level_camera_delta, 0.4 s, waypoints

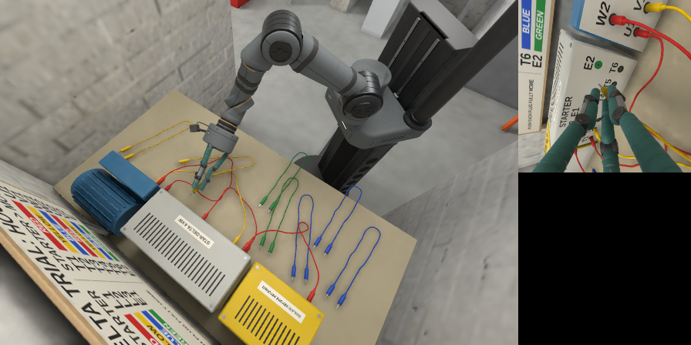R -180 700 301, -45 50 -74, -60 44 67, 16. Base. Camera 831, 2 90 45, 100 -3 0

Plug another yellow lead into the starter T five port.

R504561477508501495484 B500500500
